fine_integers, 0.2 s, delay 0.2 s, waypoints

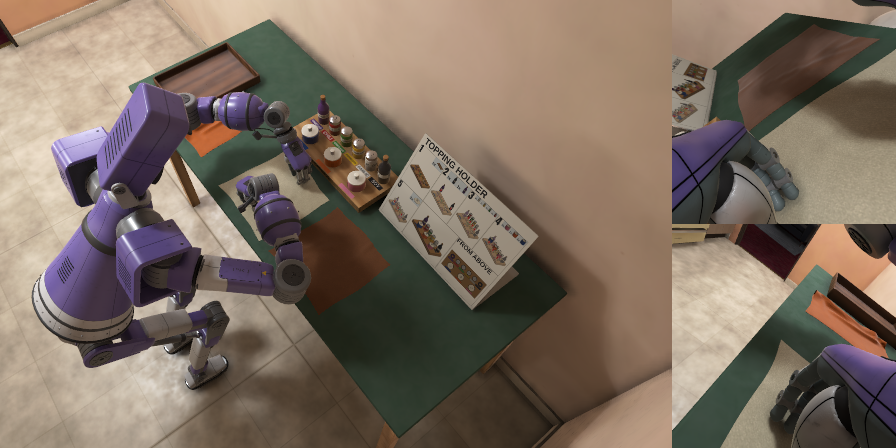R 411 -13 15, 1 0 -100, -1 100 0, 26, tips 15 23 125, 24 65 125, 6 63 125, -10 40 66. L 591 -21 16, 0 -1 -100, 0 100 -1, 23, tips 15 -24 125, 24 -62 125, 6 -61 126, -10 -40 66. Base. Camera 88 -907 1367, 31 42 -85, 79 -61 -1
41073,-1308,1518,-100,31349,66,2588,1527,2282,12484,2390,6477,12515,615,6263,12537,-1005,4006,6608,59058,-2090,1580,66,-31412,155,2324,1480,-2364,12534,2382,-6242,12544,643,-6132,12581,-986,-4010,6602,0,0,0

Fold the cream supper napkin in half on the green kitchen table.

41072,-1247,1186,-134,31371,137,569,1528,2592,12393,2392,5839,12519,615,5464,12545,-981,4006,6658,59078,-2164,1330,65,-31370,221,116,1481,-2751,12423,2387,-5398,12553,644,-5217,12549,-989,-4009,6612,1,15,-4
